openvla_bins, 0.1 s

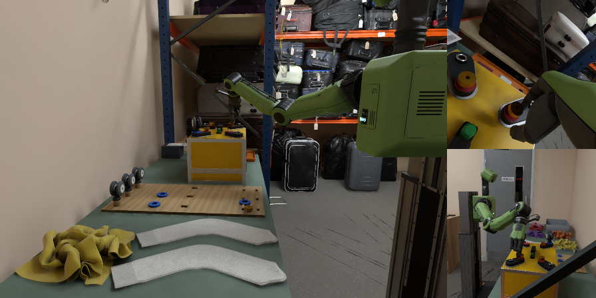R 49 -137 1398, 4 98 20, 11 -20 97, 18, tips 15 26 125, 14 73 126, 7 44 74, -10 40 66. Base. Camera 391, 0 -98 -20

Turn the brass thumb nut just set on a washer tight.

128 126 136 128 126 130 39 128 128 128 128 127 128 128 128 128 128 128 128 128 128 128
